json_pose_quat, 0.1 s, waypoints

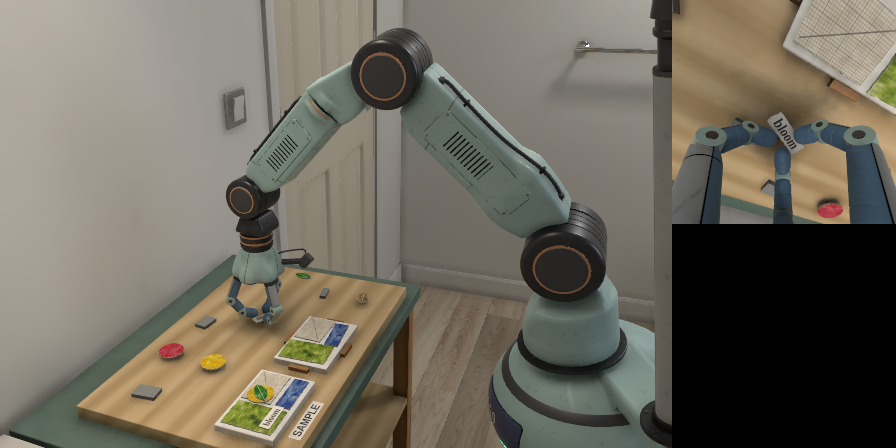R 434 -241 41, 1 0 -100, 52 86 0, 19, tips 0 -18 132, 18 10 133, -13 6 132. Base. Camera 390 850 683, -9 -92 -39, -99 11 -3
{"arm": {"position": [0.434, -0.241, 0.041], "rotation": [0.005, 0.268, 0.964, 0.001], "gripper": 0.019, "thumb": [0.000, -0.018, 0.132], "index": [0.018, 0.010, 0.133], "middle": [-0.013, 0.006, 0.132]}, "base": [0.000, 0.000, 0.000]}

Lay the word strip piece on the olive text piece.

{"arm": {"position": [0.429, -0.237, 0.056], "rotation": [0.006, 0.317, 0.948, 0.000], "gripper": 0.004, "thumb": [0.000, -0.017, 0.132], "index": [0.013, 0.008, 0.131], "middle": [-0.010, 0.006, 0.131]}}
